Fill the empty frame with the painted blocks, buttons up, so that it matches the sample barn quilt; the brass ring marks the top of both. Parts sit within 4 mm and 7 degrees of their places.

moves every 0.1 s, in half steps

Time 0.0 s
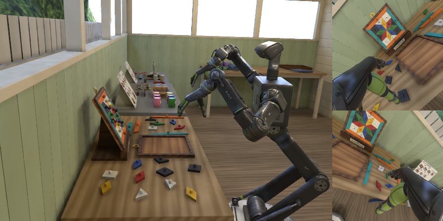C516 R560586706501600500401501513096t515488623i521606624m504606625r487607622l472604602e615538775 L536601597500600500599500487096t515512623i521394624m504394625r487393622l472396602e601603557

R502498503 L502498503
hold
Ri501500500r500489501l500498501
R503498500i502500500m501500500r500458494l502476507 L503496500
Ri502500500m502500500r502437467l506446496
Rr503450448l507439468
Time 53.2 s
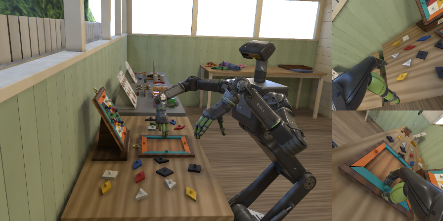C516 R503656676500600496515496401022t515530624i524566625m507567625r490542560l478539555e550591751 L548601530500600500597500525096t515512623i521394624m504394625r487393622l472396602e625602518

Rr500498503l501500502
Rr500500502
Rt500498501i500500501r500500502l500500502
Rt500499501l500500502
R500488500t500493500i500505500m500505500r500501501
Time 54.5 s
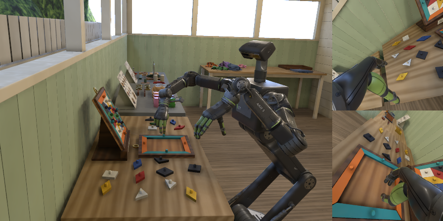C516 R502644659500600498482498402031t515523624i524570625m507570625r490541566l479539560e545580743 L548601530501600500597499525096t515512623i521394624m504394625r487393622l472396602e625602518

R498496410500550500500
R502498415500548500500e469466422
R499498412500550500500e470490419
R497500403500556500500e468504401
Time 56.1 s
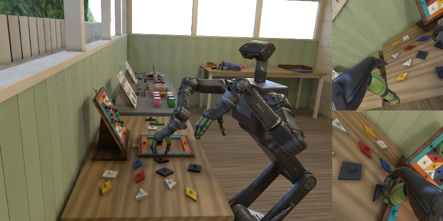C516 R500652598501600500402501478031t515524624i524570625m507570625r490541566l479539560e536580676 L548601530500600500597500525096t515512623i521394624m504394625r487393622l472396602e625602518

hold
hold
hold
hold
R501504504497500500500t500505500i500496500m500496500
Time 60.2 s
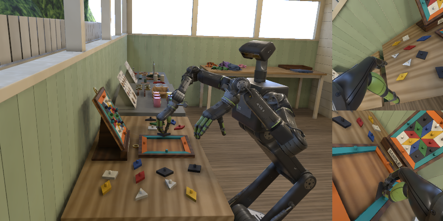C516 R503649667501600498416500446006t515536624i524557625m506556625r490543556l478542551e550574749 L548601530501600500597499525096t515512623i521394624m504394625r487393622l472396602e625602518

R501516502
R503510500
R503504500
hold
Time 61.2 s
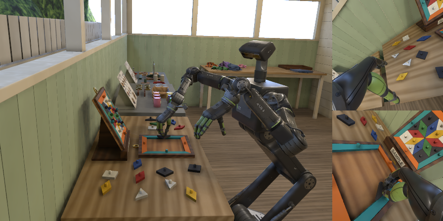C516 R503652667501600499419501441006t515536624i524557625m506556625r490543556l478542551e549575749 L548601530500600500597500525096t515512623i521394624m504394625r487393622l472396602e625602518

R501500502
R501504502500498500500
R501508502
R502510503
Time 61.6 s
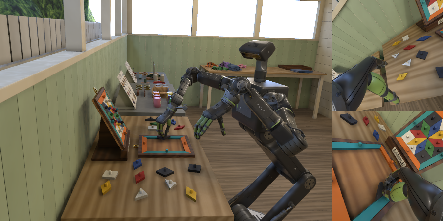C516 R503653667502600500420501440006t515536624i524557625m506556625r490543556l478542551e549576749 L548601530500600500597500525096t515512623i521394624m504394625r487393622l472396602e625602518

R502508503
R502508506
R503506508
R502506506
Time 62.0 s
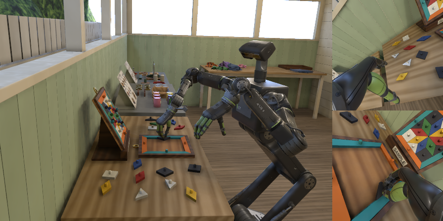C516 R504655668502600499420501440006t515536624i524557625m506556625r490543556l478542551e549577749 L548601530500600500597500525096t515512623i521394624m504394625r487393622l472396602e625602518

R501508502
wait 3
Rt499505499i500498500m500497499
Rt500499500i500499500m500499500
Rt500498500i500502500m500502500
Rt500496500i500504500m500504500
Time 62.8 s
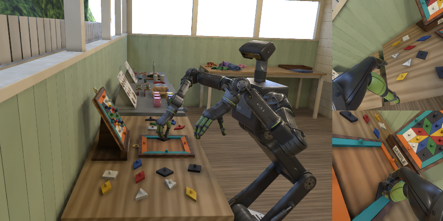C516 R503656668501600499420501440009t515534625i524558625m506557626r490543556l478542551e549577749 L548601530500600500597500525096t515512623i521394624m504394625r487393622l472396602e625602518

Rt500494500i500507500m500509500r500499502l500499501
Ri500506500m500508500r501497503l501497503
Rt500495500i500503500m500505500r500499505l501498505
Rm500501500r500499503
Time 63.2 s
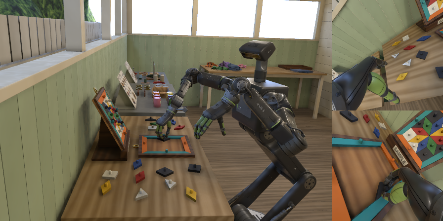C516 R503656668502600499420501440022t515528625i524565625m506565625r490541559l479539554e549577749 L548601530500600500597500525096t515512623i521394624m504394625r487393622l472396602e625602518

Rt500499500r500501505l500500502
Rt500501500r500499505l500500503
hold
Rt500502500r500500502l500500503
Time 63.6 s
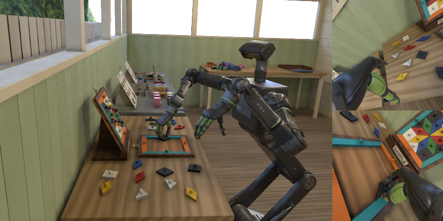C516 R503656668502600499420501440022t515528625i524564625m506565625r490540565l478539558e549577749 L548601530500600500597500525096t515512623i521394624m504394625r487393622l472396602e625602518

Rr500500501
R503488500t500495500i500506500m500505500
R503466500t500494500l501500501
R504452492500498500500t500495500i500504500e505488503
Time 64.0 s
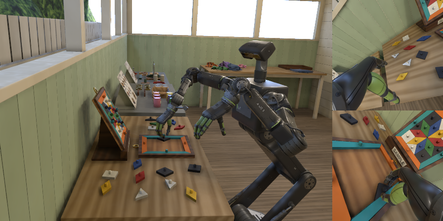C516 R504653668502600499420501440029t515525625i524569625m506569625r490540566l478539559e550576749 L548601530501600500597499525096t515512623i521394624m504394625r487393622l472396602e625602518

R510450477500496500500t500499500
R523460454500494500500
R531470430500492500500
R539482411500490500500
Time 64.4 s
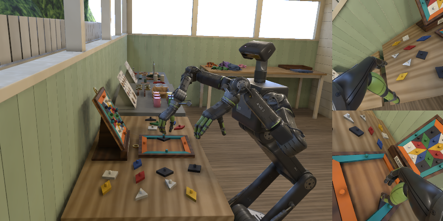C516 R509644656502600500424501435031t515524625i524570625m506570625r490540566l479539560e547573745 L548601530501600500597499525096t515512623i521394624m504394625r487393622l472396602e625603518

R545492399500488500500e457490422
R547496392498488501500e457494409
R547496392498488501500e462496403
R550500392498488501500e468500401
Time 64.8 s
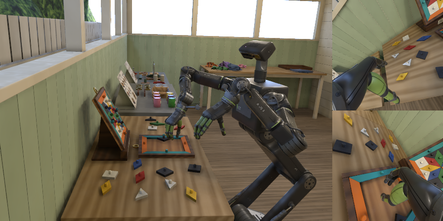C516 R519644632501600500430501429031t515524625i524570625m506570625r490540566l479539560e538572726 L548601530501600500597499525096t515512623i521394624m504394625r487393622l472396602e625602518

R550498392498488501500e474504399
R548498393500488500500e481502395
R547496392498486501500e490502393
R548498393498486501500e497506396
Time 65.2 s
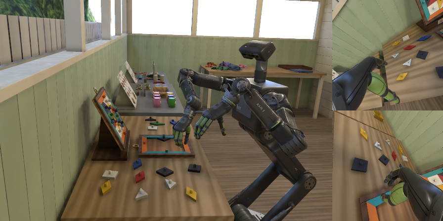C516 R529644608501600500437501422031t515524625i524570625m506570625r490540566l479539560e533572703 L548601530501600500597499525096t515512623i521394624m504394625r487393622l472396602e625602518

R548496393498488501500e504508395
R545496401498490501500e510510403
R540498412497490500500e514512415
R532506431497492500500e516514429
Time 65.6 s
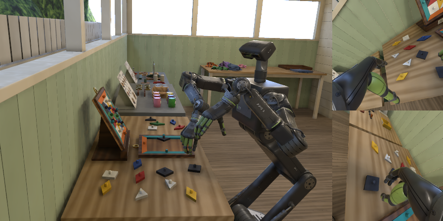C516 R538644587501600500444501417031t515524625i524570625m506570625r490540566l479539560e535574682 L548601530501600500597500525096t515512623i521394624m504394625r487393622l472396602e625602518

R525522447498494501500e512530444
R518532465500494500500e506550465
R511530479e502554480
R505522491e501546489
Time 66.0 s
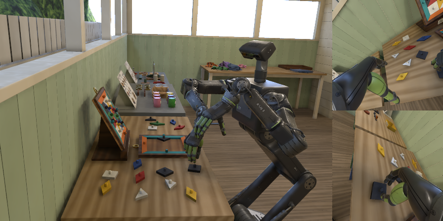C516 R541651579501600500446501416031t515524625i524570625m506570625r490540566l479539560e537582674 L548601530501600500597500525096t515512623i521394624m504394625r487393622l472396602e625602518

R503514498498500501500e499534496
R501506502e500526500
Re500522500
R502500503
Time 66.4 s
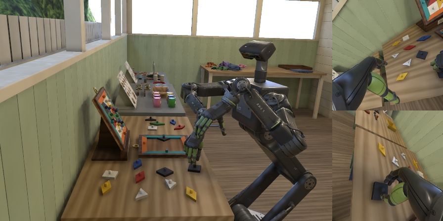C516 R542652579501600500447500415031t515524625i524570625m506570625r490540566l479539560e537588674 L548601530501600500597499525096t515512623i521394624m504394625r487393622l472396602e624603518

hold
hold
hold
R501504504t500506500i500495500m500495500
R498512507
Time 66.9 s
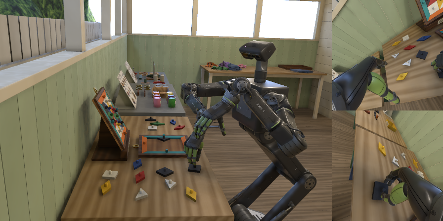C516 R542654579501600500447500415026t515527625i524567625m506568625r490540566l479539560e537589674 L548601530500600500597500525096t515512623i521394624m504394625r487393622l472396602e624603518

R499520506499500498500t500506500i500495500m500495500e501526502
R501522504t500505500i500495500m500495500e501534504
R500516503500500500500t500504500i500495500m500495500e503528500
R500508503t500505500i500495500m500495500e503522498
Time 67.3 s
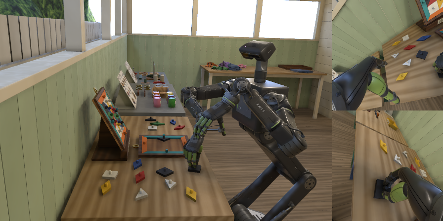C516 R541658580502600500447500415013t515533625i524561625m506561625r490540566l479539560e537595675 L548601530501600500597499525096t515512623i521394624m504394625r487393622l472396602e624603518

Rt500505500i500495500m500495500
Rt500505500i500495500m500495500
Rt500501500m500494500
Rt500504499i499498499m500498499
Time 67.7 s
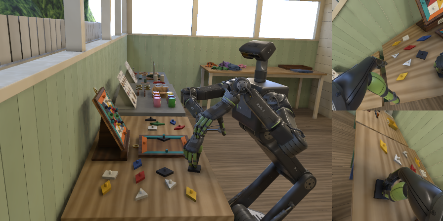C516 R541658580501600500447500415008t515534625i524557626m507557626r490540566l479539560e537596675 L548601530500600500597500525096t515512623i521394624m504394625r487393622l472396602e625602518

Rt500509497i499497499m500498498r500500499l500500499
Rt501514495i499496498m499497497r500500497l500500497
Ri499495498m499495497l501500497
Ri498493498m499493497r500500497
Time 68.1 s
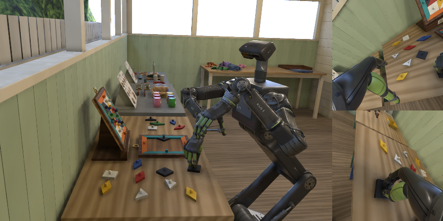C516 R541658580501600500447501415005t515537624i524558626m506558625r490540563l479539557e537596675 L548601530500600500597500525096t515512623i521394624m504394625r487393622l472396602e625602518

Rr500500497l501501498
Rl500500498
R501494502m500495498r500500497l500500498
R501474502t501511497r500500497l500500498
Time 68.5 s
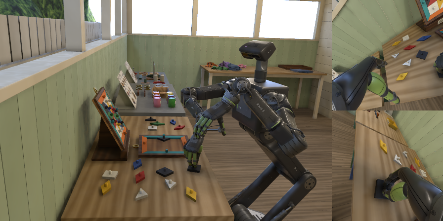C516 R541657580502600500447501415005t515537624i524557626m506557625r490540560l479540554e537596675 L548601530500600500597500525096t515512623i521394624m504394625r487393622l472396602e625602518

R501452504
R496444521500498500500r500501497l500501498
R492448542500496500500
R486462567500494500500l500501498
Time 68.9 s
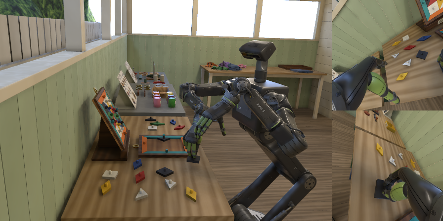C516 R540646586501600500448500414006t515537624i524557626m506557625r490541557l479541552e535590681 L548601530500600500597500525096t515512623i521394624m504394625r487393622l472396602e625602518

R482474590499492498500r499501499e482480588
R475484611497490500500t501510497l500501499e487486612
R473494621500488500500r500502499e495492623
R472498623500488500500e506492627
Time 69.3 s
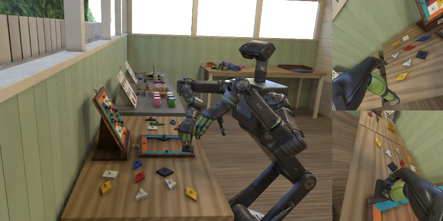C516 R534644610501600499455499411006t515537624i524557626m506557625r490542556l478542551e532587705 L548601530500600500597500525096t515512623i521394624m504394625r487393622l472396602e625602518

R474498622499488498500
R474500622499488498500
R474500625500486500500
R474500625502486499500
